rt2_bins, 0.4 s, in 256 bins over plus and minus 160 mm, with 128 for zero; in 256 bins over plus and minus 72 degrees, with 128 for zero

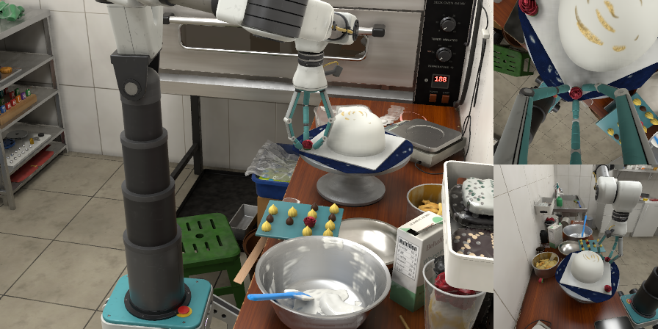R 425 -34 949, 0 0 -100, 15 -99 0, 30, tips 0 -21 199, 19 10 200, -19 11 200. Base. Camera 475 -1476 1628, -12 88 -46, 99 13 -1

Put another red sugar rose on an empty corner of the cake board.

0 128 125 156 128 128 128 211 128 127 128 128 128 128 128 128 128 128 128 128
